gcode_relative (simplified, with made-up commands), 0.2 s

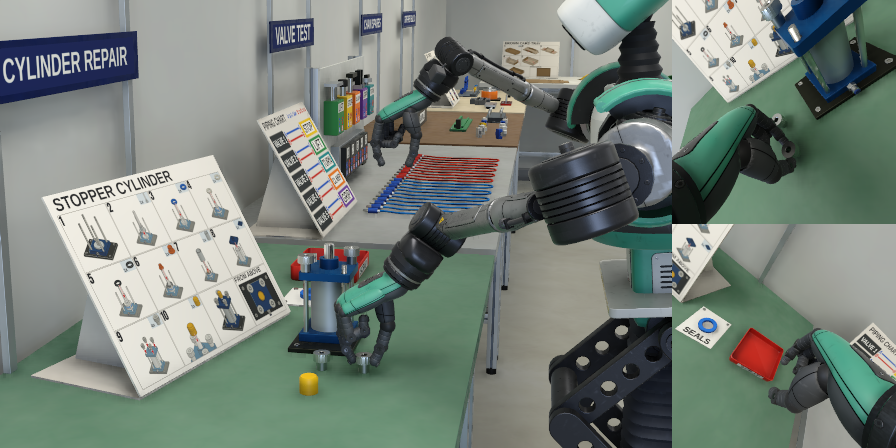R 447 -288 230, 0 0 -100, 100 -1 0, 23, tips 15 20 124, 15 73 125, 6 44 75, -10 40 66, -22 39 60. L 414 229 26, 0 0 -100, -100 0 0, 9, tips 14 -30 124, 15 -63 125, 7 -45 62, -10 -43 56, -22 -41 51. Base. Camera 178 1563 525, 20 -96 -22, -98 -20 0

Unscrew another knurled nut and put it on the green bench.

T1 G91 G1 X0.0 Y0.0 Z0.0 A0.0 B0.0 C0.0 S22.6
T2 G91 G1 X0.0 Y0.0 Z0.0 A0.0 B0.0 C0.0 S0.0
